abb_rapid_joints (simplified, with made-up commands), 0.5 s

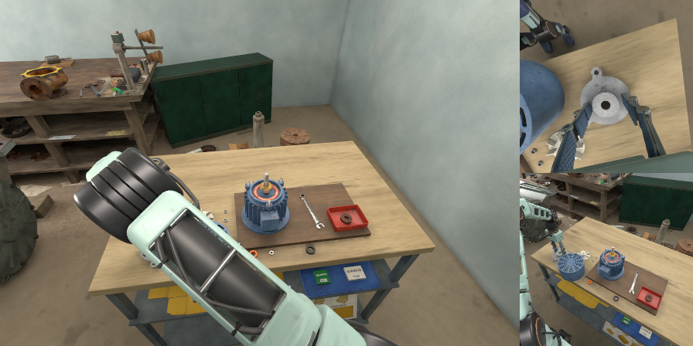R joints -54 59 -22 71 23 55 29, 488 411 36, 0 -1 -100, 1 100 -1, 68. Torso joints 384. Base. Head -7 40. Camera 4 125 709, 76 -9 -65, -11 -99 0
MoveAbsJ [-54.5,59.4,-22.3,70.8,23.3,54.7,29.0], v10, fine, tool0;
g_MoveTo 67.7;
Set_torso [383.6];
Set_base [0.0,0.0,0.0];
Set_head [-6.5,40.4];

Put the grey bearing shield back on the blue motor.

MoveAbsJ [-54.7,59.5,-22.5,70.5,23.1,55.0,29.4], v10, fine, tool0;
g_MoveTo 43.7;
Set_head [-6.5,40.3];
